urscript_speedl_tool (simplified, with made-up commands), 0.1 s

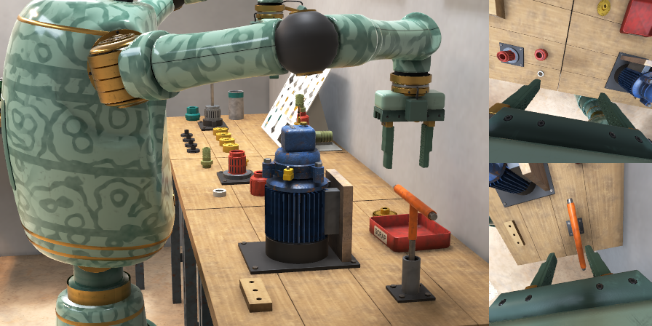R 278 331 1380, -2 100 0, 99 2 16, 55. L 57 238 1912, 0 100 0, 14 0 -99, 110. Base. Camera 582, 0 23 97, 100 1 0

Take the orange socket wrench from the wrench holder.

right: speedl(in_tool([-0.010, 0.008, 0.083, 0.01, -0.03, 0.08]), a=5)
right: rq_move(128)
left: speedl(in_tool([0.000, 0.000, 0.000, 0.00, 0.00, 0.00]), a=5)
left: rq_move(0)
set_base([0.000, 0.000, 0.00])
